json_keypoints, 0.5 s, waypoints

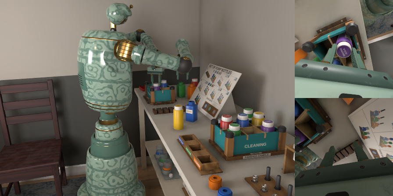R 500 -142 990, 0 1 -100, 79 -61 0, 52. L 379 9 934, 1 0 -100, -64 77 0, 41. Base. Camera -415 -1559 1325, 40 88 -27, 90 -43 -4
{"right": {"points": [499.7, -142.9, 1110.3, 471.6, -120.2, 990.3, 528.7, -164.5, 990.2]}, "left": {"points": [378.6, 9.1, 1054.2, 360.0, 32.7, 934.1, 398.7, -14.2, 934.3]}, "base": [0.0, 0.0, 0.000]}

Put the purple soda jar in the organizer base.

{"right": {"points": [500.1, -142.8, 1110.6, 471.7, -119.8, 990.8, 528.4, -164.5, 990.5]}, "left": {"points": [378.2, 9.2, 1043.0, 361.5, 30.6, 922.9, 396.6, -11.9, 923.1]}, "base": [-0.1, -0.1, 0.000]}
